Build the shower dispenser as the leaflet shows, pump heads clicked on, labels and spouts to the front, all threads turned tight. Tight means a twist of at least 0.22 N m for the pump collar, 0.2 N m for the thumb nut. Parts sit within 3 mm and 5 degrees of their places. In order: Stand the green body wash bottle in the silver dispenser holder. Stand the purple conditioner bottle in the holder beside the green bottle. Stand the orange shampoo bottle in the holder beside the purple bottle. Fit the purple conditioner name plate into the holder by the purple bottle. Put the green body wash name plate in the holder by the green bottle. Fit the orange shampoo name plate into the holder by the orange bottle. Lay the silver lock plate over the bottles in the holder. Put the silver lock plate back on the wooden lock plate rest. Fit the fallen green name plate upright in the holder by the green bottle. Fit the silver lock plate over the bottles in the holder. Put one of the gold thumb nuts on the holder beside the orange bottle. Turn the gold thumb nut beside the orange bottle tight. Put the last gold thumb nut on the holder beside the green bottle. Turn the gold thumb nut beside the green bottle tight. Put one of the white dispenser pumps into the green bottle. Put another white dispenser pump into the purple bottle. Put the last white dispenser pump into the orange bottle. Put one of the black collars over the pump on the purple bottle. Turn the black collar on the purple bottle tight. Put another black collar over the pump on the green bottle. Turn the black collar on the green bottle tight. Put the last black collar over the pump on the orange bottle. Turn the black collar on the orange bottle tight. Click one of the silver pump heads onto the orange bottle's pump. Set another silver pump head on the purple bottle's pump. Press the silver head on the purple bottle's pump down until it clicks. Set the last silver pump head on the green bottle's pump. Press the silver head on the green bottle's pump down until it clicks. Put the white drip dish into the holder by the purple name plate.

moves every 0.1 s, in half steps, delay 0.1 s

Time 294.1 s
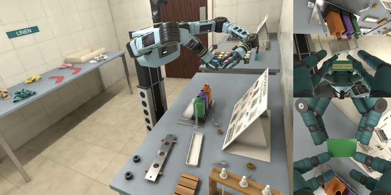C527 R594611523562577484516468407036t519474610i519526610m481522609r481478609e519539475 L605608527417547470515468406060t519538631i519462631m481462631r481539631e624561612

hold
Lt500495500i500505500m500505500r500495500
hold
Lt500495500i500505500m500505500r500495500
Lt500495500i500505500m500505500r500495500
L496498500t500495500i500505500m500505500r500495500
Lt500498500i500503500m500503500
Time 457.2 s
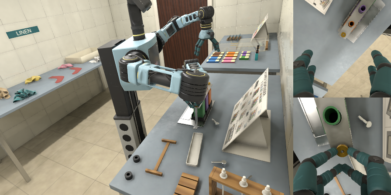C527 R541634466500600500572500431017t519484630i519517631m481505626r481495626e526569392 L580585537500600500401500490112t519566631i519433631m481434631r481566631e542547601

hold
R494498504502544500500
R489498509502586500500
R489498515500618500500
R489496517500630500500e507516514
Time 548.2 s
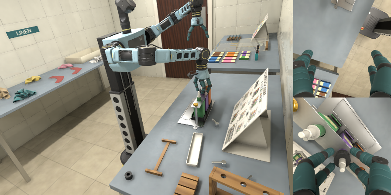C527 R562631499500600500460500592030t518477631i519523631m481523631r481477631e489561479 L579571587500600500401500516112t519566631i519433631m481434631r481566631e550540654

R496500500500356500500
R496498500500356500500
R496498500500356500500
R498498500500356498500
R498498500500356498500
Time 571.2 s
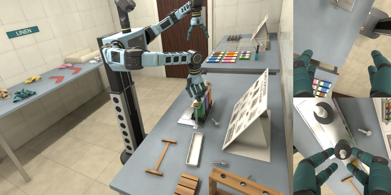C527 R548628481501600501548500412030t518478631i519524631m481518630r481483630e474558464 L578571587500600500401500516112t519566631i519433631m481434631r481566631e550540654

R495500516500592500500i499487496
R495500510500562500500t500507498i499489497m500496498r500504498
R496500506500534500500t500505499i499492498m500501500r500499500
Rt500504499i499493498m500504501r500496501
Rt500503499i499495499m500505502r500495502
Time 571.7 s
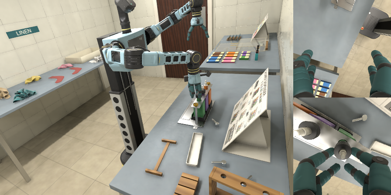C527 R547628484501600500499500400028t518479631i519523631m481512628r481488629e474558464 L578571587500600500401500516112t519566631i519433631m481434631r481566631e550540654

Ri499495499m500505501r500495501
Rt500503499i499496499m500504501r500496501
R498500500t500504499i499493498m500501500r500499500
R498502500t500507498i499489497m500495498r500505498
R498504504502520498500t500510497i499484495m500489496r500511496
R499504510502562498500t500511496i499482494m500488496r500512496
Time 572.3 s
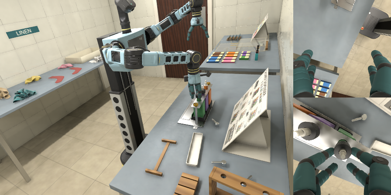C527 R547629484501600500498500400029t518479631i519524631m481517630r481484630e474558464 L578571587500600500401500516112t519566631i519433631m481434631r481566631e550540654

R503502516500602498500t500510497i499484495m500493498r500507498
R507500520500626500500t500508498i499487497m500501501r500499501
R511500519500636500500t500505499i499490498m500505502r500495502e523496517
R515500517500640500500t500504499i499492498m500507502r500493502e523494519
R517500513500640500500t501503499i499494498m500507502r500493502e525492522
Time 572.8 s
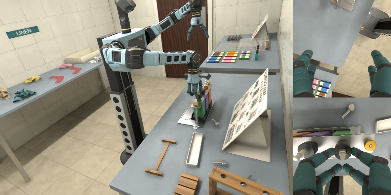C527 R549629487502600499439501421028t518479631i519523631m481509628r481491628e476558465 L578571587500600500401500516112t519566631i519433631m481434631r481566631e550540654

R519500509500640500500t501503500i499495499m500506502r500494502
R522500505500642500500m500503501
R522500499500642500500t500506498i499490497m500498499r500502499
R520500495500642498500t500507498i499489497m500496499r500504499
R519500491500642498500t500505498i499491498m500498499r500502499
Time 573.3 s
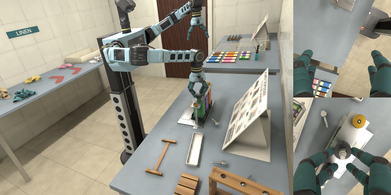C527 R553629488500600498400500507029t519479631i519524631m481516629r481484630e481557470 L578571587500600500401500516112t519566631i519433631m481434631r481566631e550540654

R515500487500642500500t500505499i499491498m500499500r500501500
R513500483500640500500i499492498m500501500r500499500
R509500481500640500500i499492498
R505500478500640500500t500505499m500501501
R500500476500642500500i499493499m500501501
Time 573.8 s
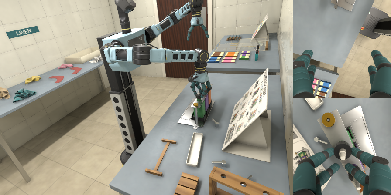C527 R557629486499600499451500587029t519479631i519523631m481514629r481486629e484557473 L578571587500600500401500516112t519566631i519433631m481434631r481566631e550540654

R496500476500642500500
R491500477500642500500e496494498
R487500477500642500500t500504499i500494499m500501500r500498501e492492494
R487500481500622500500t500502499i500497499r500499500e492492494
R489500489500580500500t500501500i500499500m500499500r500501500
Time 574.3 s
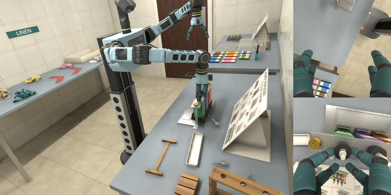C527 R557629481498600500546500589029t519479631i519524631m481515630r481485629e483557472 L578571587500600500401500516112t519566631i519433631m481434631r481566631e550540654

Rt500498500i500502500m500502500r500499500
Rt500496500i500504500m500504500r500496500
Rt500492500i500508500m500511501r500490501
Ri500506500m500511501r500489501
Rt500497500i500501500m500509501r500491501
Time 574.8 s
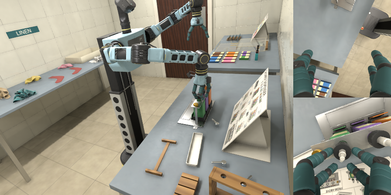C527 R556630480498600501573501568038t519474631i519528631m481519630r481481630e482556471 L578571587500600500401500516112t519566631i519433631m481434631r481566631e550540654

Rr500494501
hold
Rm500502500
hold
Rr500499500
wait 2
R500498506498456498500
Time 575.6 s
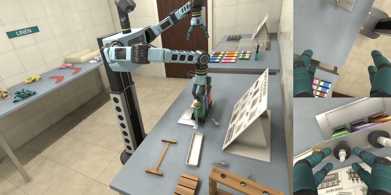C527 R556630480498600501573501568042t519471631i519529631m481529631r481472631e482556471 L578571587500600500401500516112t519566631i519433631m481434631r481566631e550540654

R501498514498412496500
R501500518498378496500
R499500520500364496500
R495500520500360498500
R491500517500358500500
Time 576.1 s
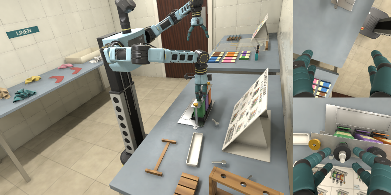C527 R556630482500600500526500597042t519471631i519529631m481529631r481471631e482556471 L578571587500600500401500516112t519566631i519433631m481434631r481566631e550540654

R487498513500356500500
R485498509500356500500
R484498505500356500500
R484500503500356500500
R486500499500356500500
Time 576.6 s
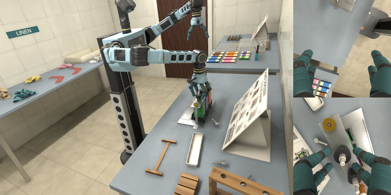C527 R554630485500600500433500574042t519471631i519529631m481529631r481471631e481557470 L578571587500600500401500516112t519566631i519433631m481434631r481566631e550540654

R486500497500356500500t500505500i500494500m500495500r500505500e496498496
R490500495500356500500e494502496
R492498494500358500500t500505500r500505500e496500498
R495500492500358500500i500495499m500496500r500504500
R496498494500358500500t500508498i500488496m500489497r500511497
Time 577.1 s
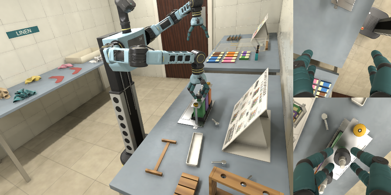C527 R552630484500600500401500483032t519476631i519524631m481525631r481476631e479558468 L578571587500600500401500516112t519566631i519433631m481434631r481566631e550540654

R498498496500356500500t500501500i500500499m500499500r500501500
R498498498500356500500i500503501r500498501
R498500498500356500500t500497501
R498500498500356500500t500504500i500497501m500497501r500503501
R496500500500356500500r500505500
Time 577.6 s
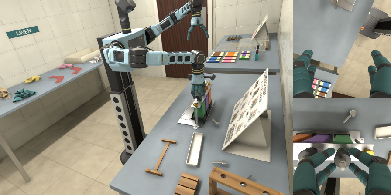C527 R552630483500600500461500408028t519478631i519522631m481522631r481478631e479559468 L578571587500600500401500516112t519566631i519433631m481434631r481566631e550540654

R496498500500364500500t500505500i500495500r500506500
R496498500500402500500t500505500i500495500m500495500r500505500
R498498500500444500500t500502500i500497499m500496499r500503499
Rt500507498i500489496m500488496r500511496
R498500500500500500500t500511495i500482492m500482492r500518492
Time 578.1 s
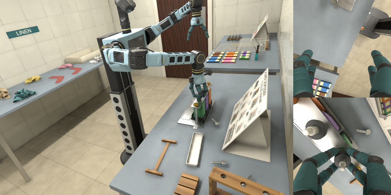C527 R552630483500600500540500408015t519485631i519516631m481516631r481485631e478560468 L578571587500600500401500516112t519566631i519433631m481434631r481566631e550540654

R498500500500542498500t500512495i500482492m500482492r500518492
R496498500500586498500m500483493e502494502 Le502500496
R496498500500620498500i500484493m500484493r500516492
R496498500500636500500t500510495i500482491m500482491r500518491
R498498502500642500500i500483492m500483492
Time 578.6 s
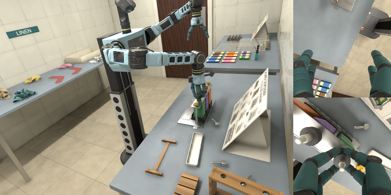C527 R552630483500600500507500400006t519489629i519511629m481511629r481489630e478559468 L578571587500600500401500516112t519566631i519433631m481434631r481566631e550540654

R498498502500644500500t499510496
R498498502500644498500
R498498500500644498500
R496498500500644498500e502492502
R496498500500644500500t499508496i500484492m500484492r500517492
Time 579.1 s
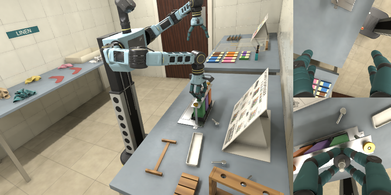C527 R552630483500600500420500440005t519489629i519511629m481511629r481489630e479559468 L578571587500600500401500516112t519566631i519433631m481434631r481566631e550540654

R496498500500644500500t499508497i500486494m500486494r500516493
R498498500500644500500t499507497r500515493
R498498500500644500500i500487494
R498498500500644500500m500487494r500514494
R498498500500644500500t499506497i500488494m500488494r500513494
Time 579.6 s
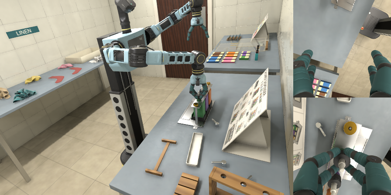C527 R552630483500600500406500535006t519489629i519511629m481511630r481489630e479558468 L578571587500600500401500516112t519566631i519433631m481434631r481566631e550540654

R498498500500644500500i500488495m500488495e502492504
R498498500500644500500t499506498
R496498500500644500500t499508497i500486493m500486493r500515493
R496498500500644500500t500509496i500484492m500484492r500517492
R496498500500644500500i500485493m500485493r500516493
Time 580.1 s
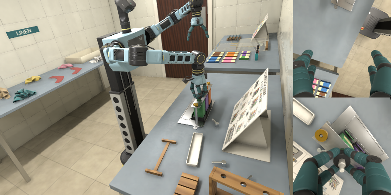C527 R553630483500600500479500598006t519489629i519511629m481512630r481489630e479557468 L578571587500600500401500516112t519566631i519433631m481434631r481566631e550540654

R496498500500644500500t499504498i500491496m500491496r500510496
R496498500500636500500t499494501i500503500m500503500r500498500
R496498500500598500500t499489502i500511501m500511501r500489501
R496498500500556500500t499489502i500512502m500511502r500488502
Rt500491501i500512501m500511501r500488501
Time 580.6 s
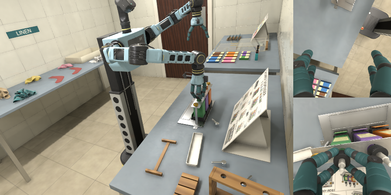C527 R552630483500600500566500575014t519484630i519514630m481515630r481486630e479556469 L579571587500600500401500516112t519566631i519433631m481434631r481566631e550540654

Rt500497501i500506501m500505501r500495501
Rt500499500i500502500m500501500r500499500
Rt500501500i500499500
R498500502500476500500e502498504
R498500502500434500500
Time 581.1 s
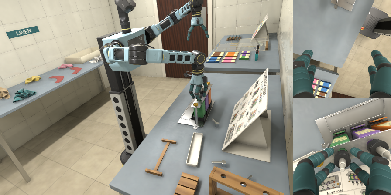C527 R552630483500600500574500568031t519477631i519524631m481524631r481476631e479555469 L579571587500600500401500516112t519566631i519433631m481434631r481566631e550540654

R498498502500394500500
R498498500500370500500
R498498500500360500500
R498500500500358500500
R496500500500356500500
